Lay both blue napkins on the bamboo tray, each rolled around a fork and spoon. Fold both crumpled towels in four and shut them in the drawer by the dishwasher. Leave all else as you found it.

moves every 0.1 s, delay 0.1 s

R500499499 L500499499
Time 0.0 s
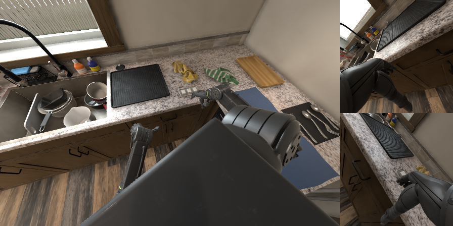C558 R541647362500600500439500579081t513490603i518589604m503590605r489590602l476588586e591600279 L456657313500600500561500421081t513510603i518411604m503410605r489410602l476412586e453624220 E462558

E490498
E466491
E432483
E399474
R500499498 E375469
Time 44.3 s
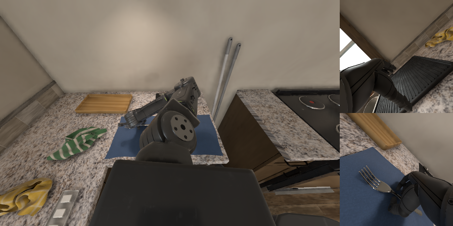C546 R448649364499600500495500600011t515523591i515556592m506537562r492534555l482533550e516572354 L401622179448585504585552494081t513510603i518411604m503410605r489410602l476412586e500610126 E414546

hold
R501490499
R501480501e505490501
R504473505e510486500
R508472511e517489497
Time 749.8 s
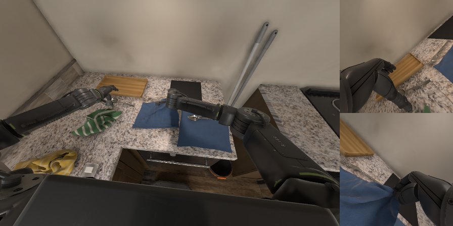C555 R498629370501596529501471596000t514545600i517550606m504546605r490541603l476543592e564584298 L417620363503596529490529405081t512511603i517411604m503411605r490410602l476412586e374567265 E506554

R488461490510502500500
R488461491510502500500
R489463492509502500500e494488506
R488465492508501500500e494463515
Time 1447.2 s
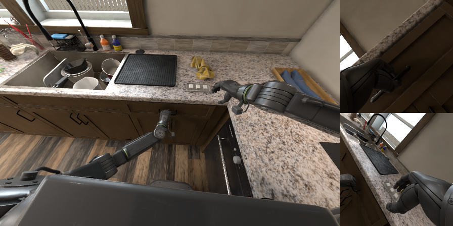C555 R547588334487594531464466587038t513514605i518565605m503565606r490565602l476567591e622556255 L496660362518570570482572433000t513462603i518457604m504462602r489459602l477456591e430620269 E506554

L498495508
L498495507499499500500
L498495506
L499495505
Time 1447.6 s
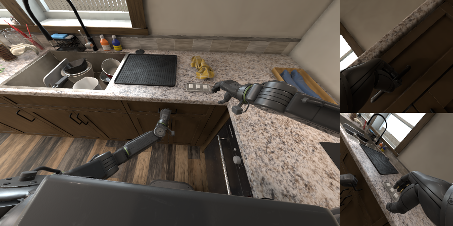C555 R547588334487594531464466587038t513514605i518565605m503565606r490565602l476567591e622556255 L496660364517570569482571432000t513462603i518457604m504462602r489459602l477456591e431620270 E506554

hold
hold
hold
L499499499500500500500
hold
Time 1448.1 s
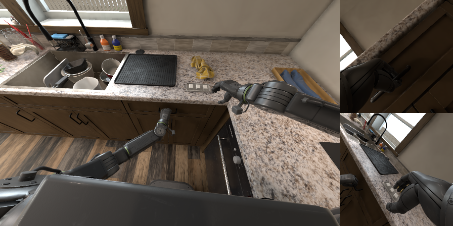C555 R547588334487594531464466587038t513514605i518565605m503565606r490565602l476567591e622556255 L496660364517570569482571432000t513462603i518457604m504462602r489459602l477456591e431620271 E506554

hold
Li498516492
L499498500
L499499499500500500500
hold
Lt504473483
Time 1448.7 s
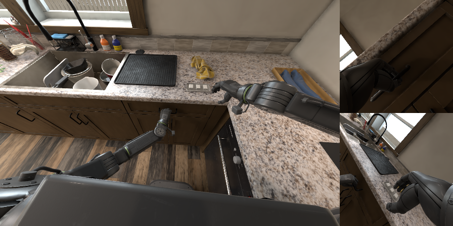C555 R547588334487594531464466587038t513514605i518565605m503565606r490565602l476567591e622557255 L496660364517570569482572432000t513460602i519457604m504462602r489459602l477456591e432620270 E506554

Lt504474483i498516492m499502499r500501500
L499499499500500500500t504475483
Li499516491
Lt505476483
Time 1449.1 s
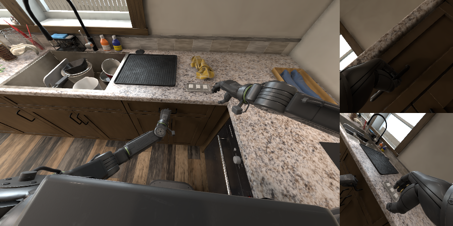C555 R547588334487594531464466587038t513514605i518565605m503565606r490565602l476567591e622556255 L496661364518570570482572433000t512460602i516455605m503462602r489460602l477456591e432620270 E506554

Lt505477483
Lt503480485i503515492m500501499
L498496501t500494494i503503499m499500500
L498493502t499508500i502493503m498494502r500496500l500496500
Lt499514501i503489503m498490503r500491500l499494500
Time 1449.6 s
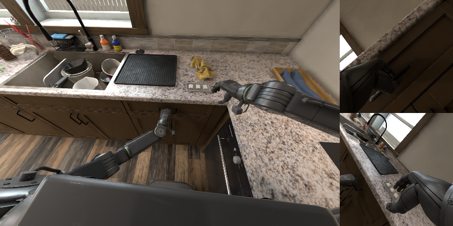C555 R547588334487594531464466587038t513514605i518565605m503565606r490565602l476567591e622556255 L496661364517570570482572433000t512460600i514455604m503462601r489460602l477456591e432620270 E506554

Lt498509501i502494502m498491503r500494500l500495501
L498498498t499503501m499495502r500494500l500496501
Lt500503501i501498499m500494501r500493500l500495500
L499500498500500499500t501508502i500493499m500490501r499489501l499491500
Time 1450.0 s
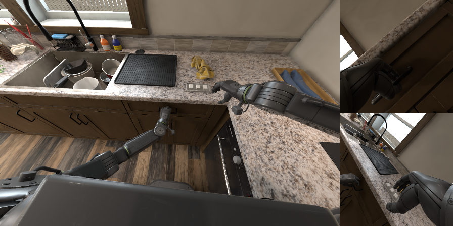C555 R547588334487594531464466587038t513514605i518565605m503565606r490565602l476567591e622557255 L495659365517570570482572433009t511472601i517447607m501453604r489453602l477450592e431620271 E506554

L499500498t501503502i500498499m500495501r500495500l500496500
Lt501507502i500495500m500493501r500494500l500493500
L499499498m501495501r501496499
hold
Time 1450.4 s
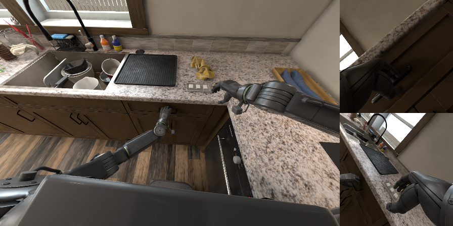C555 R547588334487594531464466587038t513514605i518565605m503565606r490565602l476567591e622557255 L495659365518570570483572433021t511477604i518443606m501445605r489445602l477443592e431620270 E506554

Li500499499m502498500
Lt501500500
hold
Li500501500
hold
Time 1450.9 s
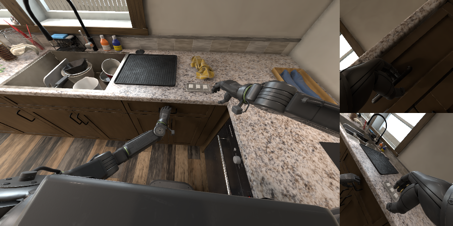C555 R547588334487594531464466587038t513514605i518565605m503565606r490565602l476567591e622557255 L495659365518570570483572433027t512481604i518441605m503441606r490441602l477439591e431620270 E506554

hold
hold
hold
L498499499
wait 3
L499495495i500499500r500499500l500499500
L498490489t500502501i500497500m500498500r500498500l500497500
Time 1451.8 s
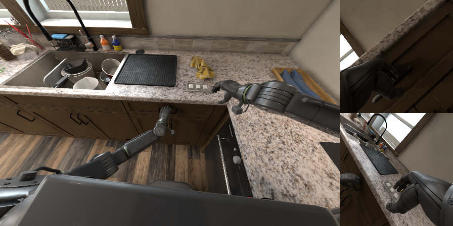C555 R547588334487594531464466587038t513514605i518565605m503565606r490565602l476567591e622557255 L495659364518570570483572433027t513481604i518442605m503441606r490441602l477439591e431620270 E506554

L496484481
L494479475500501500500t500502500m500498499r500498500
L491478471t500502500i500498500m500498500r500498500l500498500
L488477470i500499500m500499500
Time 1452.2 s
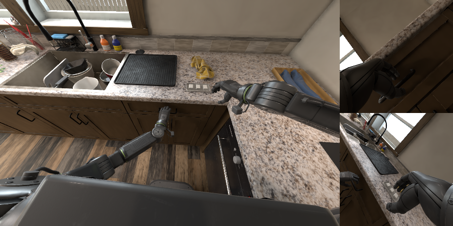C555 R547588334487594531464466587038t513514605i518565605m503565606r490565602l476567591e622557255 L494655359518570569483572432031t512482605i518439605m503439606r490439602l477437591e427620266 E506554

L485478470t500502500i500498500m500498500r500498500l500498500
L482479471r500498500
L480482473t500502500i500498500m500498500r500498500l500498500
L480485476
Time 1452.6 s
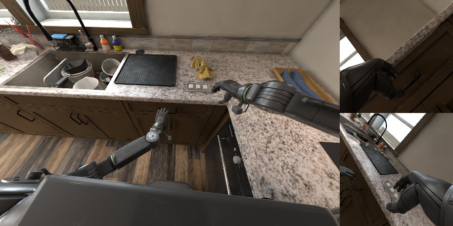C555 R547588334487594531464466587038t513514605i518565605m503565606r490565602l476567591e622557255 L490648350518570569482571432035t512484605i518437605m503437605r490437602l476435592e417620260 E506554

L483488481t500502500m500498500r500499500
L487492486i500499500
L492495492
L496498496
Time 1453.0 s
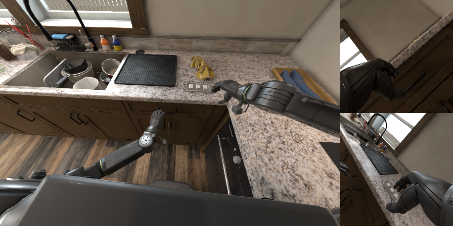C555 R547588334487594531464466587038t513514605i518565605m503565606r490565602l476567591e622557255 L484643343519570569482572432038t512486605i518436606m503435605r490435602l476433592e410617255 E506554

hold
hold
L499499499
R499496499e500497500 L499496499e500496502
R499491499e500492500 L499491499e500491502
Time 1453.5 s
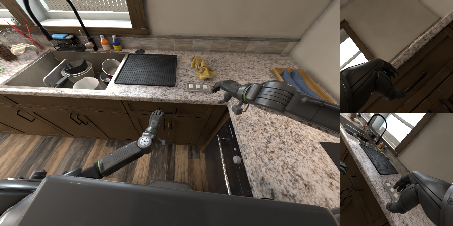C555 R547588334487594531464466587038t513514605i518565605m503565606r490565602l476567591e622557255 L483643342518570569482572433039t512486605i518435605m503435605r490435602l476433592e409617254 E506554

R499483499e500484500 L500484499e500484502
R499477499e500478500 L500477499e500478501
R499470499e500473500 L500470499e500474502
R500466499e500471500 L499466499e499472502
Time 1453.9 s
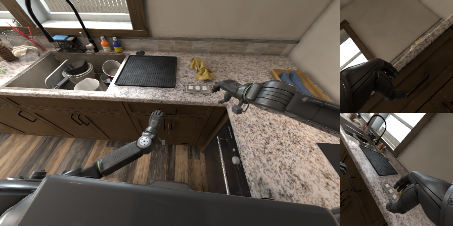C555 R547587334487594531464466587038t513514605i518565605m503565606r490565602l476567591e622556255 L483643342518570569482572433039t512486605i518435605m503435605r490435602l476433592e408617255 E506554

R500467499e500472500 L499468499e499472502
R499470499e500473500 L499470500e500473501
R499472499e500473501 L499472500e501473501
R499472499e500473501 L500472500e501473501
